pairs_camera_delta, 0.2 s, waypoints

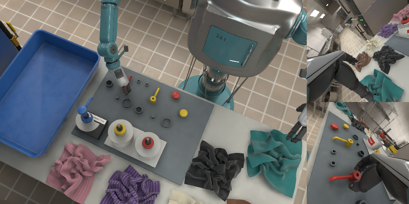R -142 -76 1389, 0 37 93, 43 84 -34, 42, tips 15 18 125, 24 75 125, 7 76 126. L 498 76 1000, 0 37 93, 43 -84 34, 96, tips 15 12 123, 21 -106 124, 4 -106 125. Base. Camera 2198, 0 -37 -93

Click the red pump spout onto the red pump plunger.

R: position x=+0 y=+0 z=+0 rotation rx=-0.1 ry=-0.1 rz=+0.0 grip=-2 thumb thumb_x=+0 thumb_y=+3 thumb_z=+0 index index_x=+0 index_y=-2 index_z=+0 middle middle_x=+0 middle_y=-3 middle_z=+0 | L: position x=+0 y=+0 z=+0 | base forward=+0 left=+0 turn_left=+0.0
